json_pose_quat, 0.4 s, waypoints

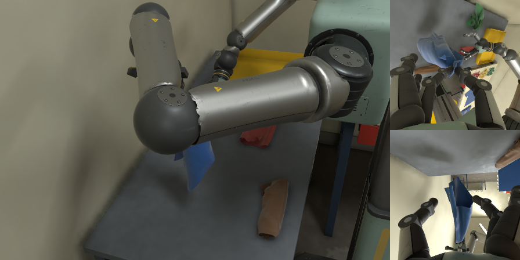R 457 -103 191, 1 89 -46, -100 1 -1, 69, tips 0 -44 145, 23 102 129, 0 43 147, -23 102 129. L 453 107 422, -1 -53 -85, 6 -85 53, 0, tips 0 8 146, 23 -78 145, 0 -8 148, -23 -78 145. Base. Camera 60 932 998, 32 -73 -61, -94 -35 -7
{"right": {"position": [0.457, -0.103, 0.191], "rotation": [0.371, -0.606, 0.604, 0.361], "gripper": 0.069, "thumb": [0.000, -0.044, 0.145], "index": [0.023, 0.102, 0.129], "middle": [0.000, 0.043, 0.147], "ring": [-0.023, 0.102, 0.129]}, "left": {"position": [0.453, 0.107, 0.422], "rotation": [0.274, 0.961, 0.027, -0.014], "gripper": 0.000, "thumb": [0.000, 0.008, 0.146], "index": [0.023, -0.078, 0.145], "middle": [0.000, -0.008, 0.148], "ring": [-0.023, -0.078, 0.145]}, "base": [0.000, 0.000, 0.000]}

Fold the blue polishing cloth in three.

{"right": {"gripper": 0.070, "thumb": [0.000, -0.045, 0.145], "ring": [-0.023, 0.103, 0.129]}, "left": {"position": [0.454, 0.106, 0.420], "rotation": [0.255, 0.960, -0.115, 0.027], "thumb": [0.000, -0.013, 0.134], "middle": [0.000, 0.026, 0.129]}}
